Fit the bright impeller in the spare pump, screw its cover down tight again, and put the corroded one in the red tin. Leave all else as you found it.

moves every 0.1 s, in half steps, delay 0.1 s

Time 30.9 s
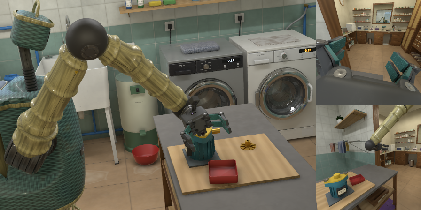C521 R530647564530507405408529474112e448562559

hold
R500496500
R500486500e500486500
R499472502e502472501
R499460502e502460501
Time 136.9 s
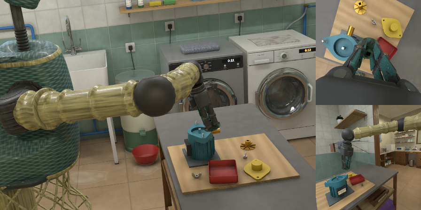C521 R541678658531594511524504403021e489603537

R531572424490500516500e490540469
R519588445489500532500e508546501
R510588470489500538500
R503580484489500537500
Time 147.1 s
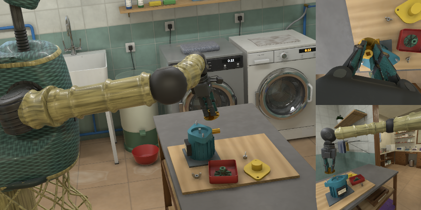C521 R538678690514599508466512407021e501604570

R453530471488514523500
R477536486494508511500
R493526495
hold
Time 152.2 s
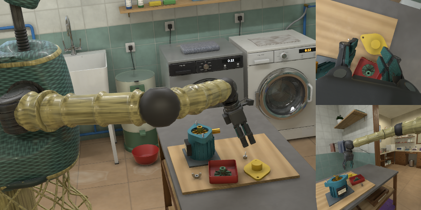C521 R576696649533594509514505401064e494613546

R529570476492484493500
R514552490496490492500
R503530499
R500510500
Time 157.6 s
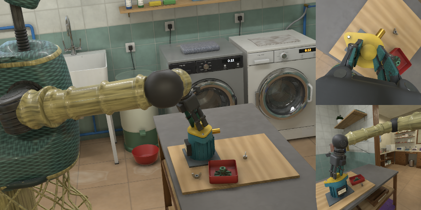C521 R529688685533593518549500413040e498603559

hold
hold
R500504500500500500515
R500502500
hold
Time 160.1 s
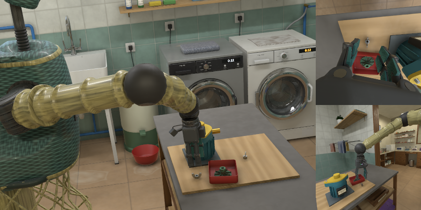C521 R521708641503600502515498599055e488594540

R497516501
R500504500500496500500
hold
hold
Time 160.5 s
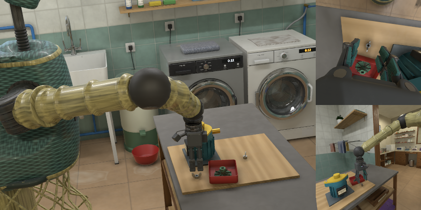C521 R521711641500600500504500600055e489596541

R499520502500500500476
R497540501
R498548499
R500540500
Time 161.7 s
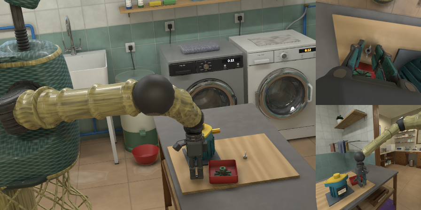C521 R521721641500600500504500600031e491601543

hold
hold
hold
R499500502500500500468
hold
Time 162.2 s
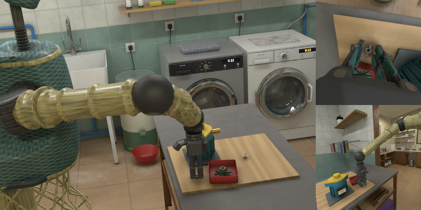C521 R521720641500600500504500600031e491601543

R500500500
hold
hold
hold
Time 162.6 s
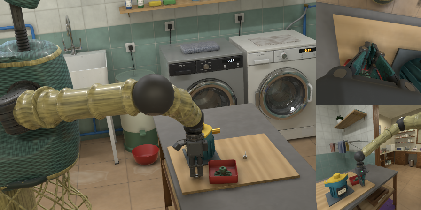C521 R521720641500600500504500600003e491601543

R499486502499496497500
R499464502499490496500
R501442504503478486500
R502430505505466472500e473456469
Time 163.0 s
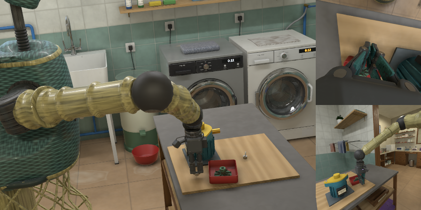C521 R521714641505600501496499600003e489596541

R504420512505456468500
R505412523500448468500
R508410539494440475500
R509414558488434485500
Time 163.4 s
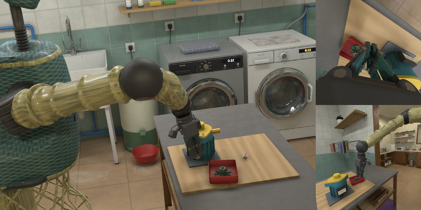C521 R522695646525596508459503591003e484584538

R511428572485434501500e511458555
R512450576481442517500e527484569
R511470573483450526500
R508484568484458528500
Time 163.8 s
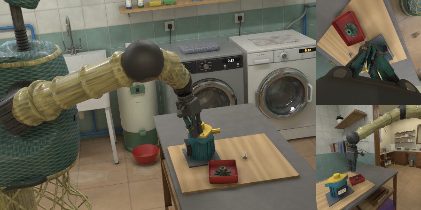C521 R525683661513599505423507564003e488578552

R506492557488468523500
R503498546492476516500
R502500530497484508500
R501500515
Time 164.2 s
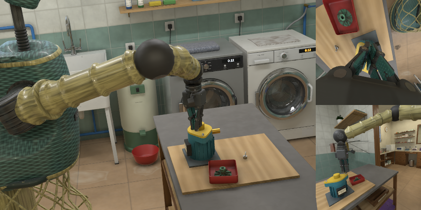C521 R526683671500600500412500548003e494582564

hold
hold
hold
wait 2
R500502500
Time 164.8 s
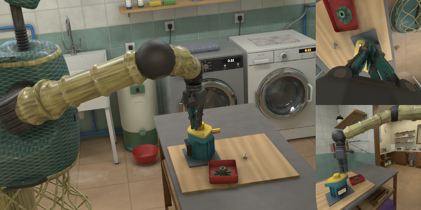C521 R526682672500600500412500547003e494582565

hold
hold
hold
R513500492
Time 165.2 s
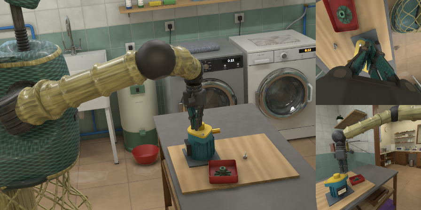C521 R526683672500600500412500547003e494582565

R526502486
R529506485
R522508486
R511506493
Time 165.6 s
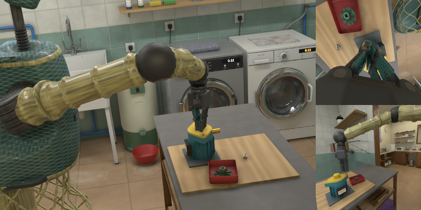C521 R531684669500600500412500547003e494584563

R503506499
R499508502
R500508500
R500508500
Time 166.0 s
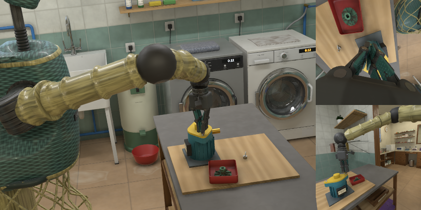C521 R532686669500600500412500547003e495585563

R500506500
R500504500
hold
hold
R500504500500544500500
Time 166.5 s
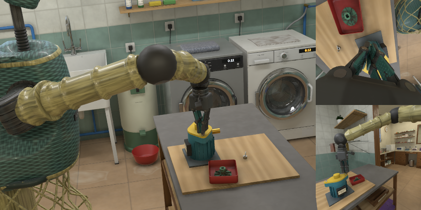C521 R532686669500600500412500547003e495586563

R500504500500588500500
R500504500500604500500
R500504500500608500500e493464521
R500504500500608500500
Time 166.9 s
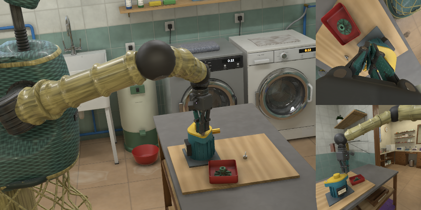C521 R532686668500600500455500589003e494580566

R499504502500608500500
R499504502500608500500
R499504502500608500500e490460530
R499504502499608502500
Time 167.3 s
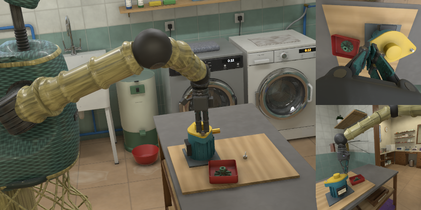C521 R532686668500600500532500595003e491572571

R499504502499610502500
R497504501500612500500e484454541
R497504501500612500500
R499504502500614500500
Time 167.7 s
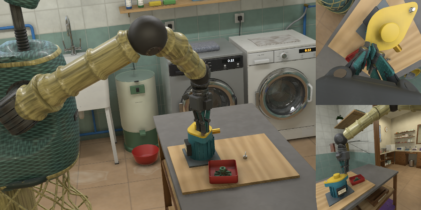C521 R532686668500600500591500541003e488563579

R499504502500612500500e480454552
R499504502500612500500
R499504502500612500500e476452562
R499504502500612500500
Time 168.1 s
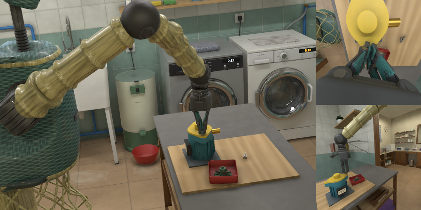C521 R532686668500600500592500460003e483553589

R497504501498612499500e473456571
R497504501497614501500e469458576
R497504501497612501500
R497504501498612499500e467466582
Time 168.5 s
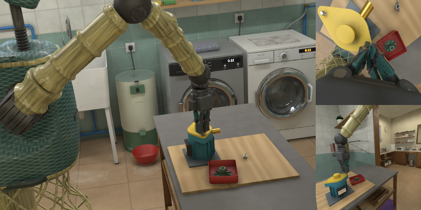C521 R532686668500600501532501405003e477544604

R497504501497612501500
R497504501499612502500e467476584
R497504501500612500500
R497504501497608501500e474490563
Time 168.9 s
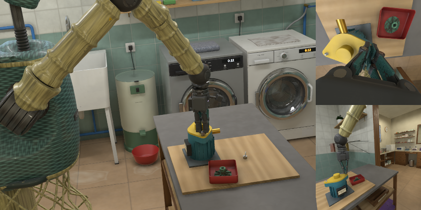C521 R532686668500600501451501413003e470538620

R497504501497604501500e489498532
R497504501500604500500e498500512
R497504501500602500500e500500506
R497504501497590501500e501502504
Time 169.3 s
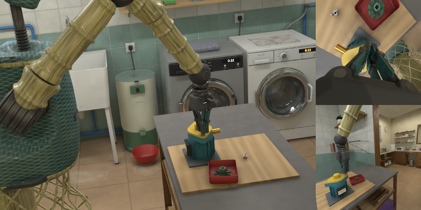C521 R532686668500600500404501472003e468537624

R497504501499552502500
hold
R497504501500502500500
hold
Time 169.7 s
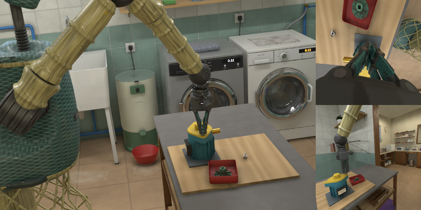C521 R532686668500600500400500504003e468537624

hold
R497502501499500502526e505504493
R497500501499494502500e510506478
R497492501500466500500e529514430
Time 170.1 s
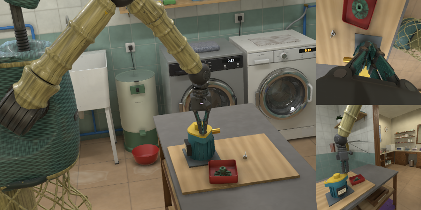C521 R532686668500600500400500505009e469538622

R500484500500434500500e544526384
R501482498500412500500e543532383
R501486498502400501500e534534408
R501490503502392501500
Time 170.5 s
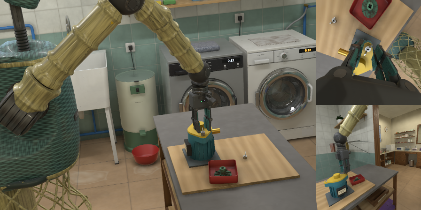C521 R532683668500600500411500454032e477544600

R501496504500390500500
R500500500500388500500
R501500498502390501500
R500500500502390501500e523546445
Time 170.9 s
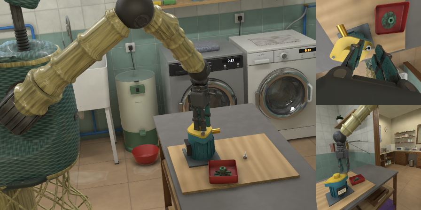C521 R532682668500600500474500404032e484554585

R499500502500388500500
R499500502500388500500
R500502500500390500500
R501502498502388501500
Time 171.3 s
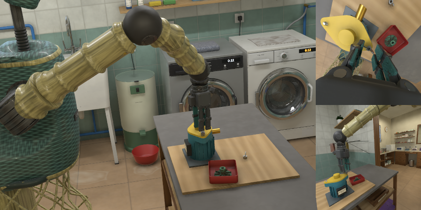C521 R532682669500600500553500415032e488564576

R498500499502388501500e514542467
R500500500500392500500
R499500502500392500500
R500500500500392500500
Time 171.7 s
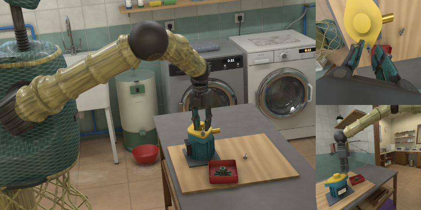C521 R532682668500600500598500481032e491573569

R500500500500394500500
R500500500500396500500
R499500502500394500500
R499500502500394500500
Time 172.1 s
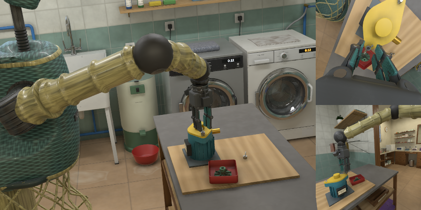C521 R532682668500600500582500557032e493581564

R500500500500394500500
R498500499500394500500
R500500500500394500500
R499500502500394500500
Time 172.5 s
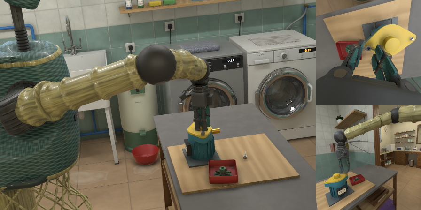C521 R532682668500600500517500599032e495588561

R499500502500394500500
R500502500500394500500
R500508500500396500500
R500514500500406500500
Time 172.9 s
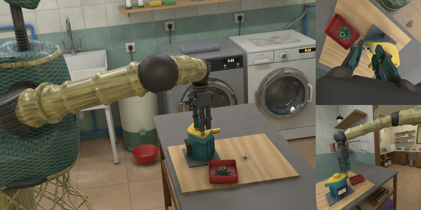C521 R532683669500600500441500581032e496593559

R498520499500428500500
R499520502500452500500
R499512502500478500500
R499504502500494500500
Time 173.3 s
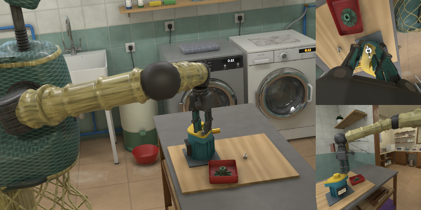C521 R532687668500600500411500545032e497597559

hold
hold
R500498500500504500468
R500498500500514500500
R499498502500548500500
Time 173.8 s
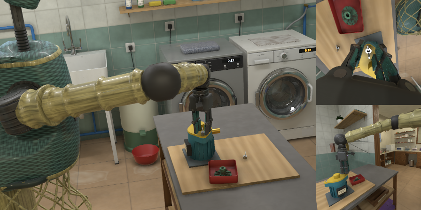C521 R532687668500600500412500547026e497597559

R500500500500584500500
R500500500500600500500
R500500500498606499500
R499500502498606499500
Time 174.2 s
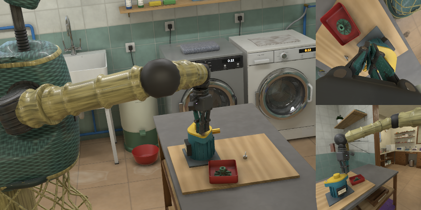C521 R532687669500600500454500589003e496593560

R499500502500608500500
R499500502500608500500
R499500502500606500500
R499500502500606500500
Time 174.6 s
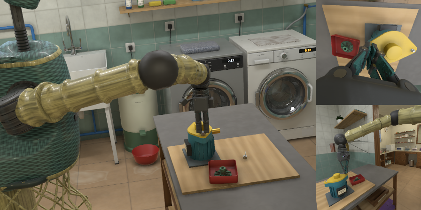C521 R532687668500600500532500595003e495587563

R499500502500606500500
R499500502500606500500
R499500502500606500500
R499500502500606500500
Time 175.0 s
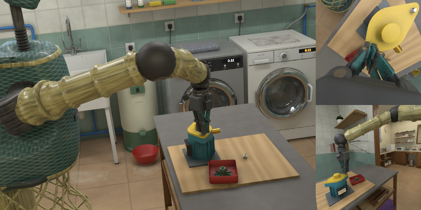C521 R532687668500600500590500544003e494581566

R499500502500606500500
R499500502500606500500
R499500502500606500500
R499500502500606500500
